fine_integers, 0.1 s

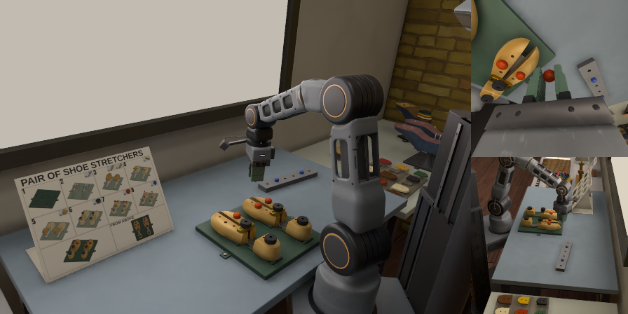R 279 -333 105, 0 -1 -100, 24 -97 1, 19. Base. Camera 306 690 600, 3 -92 -40, -100 -6 5
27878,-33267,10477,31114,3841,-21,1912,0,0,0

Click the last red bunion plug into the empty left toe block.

30294,-27113,10384,30759,6491,-6,952,-4,0,-4
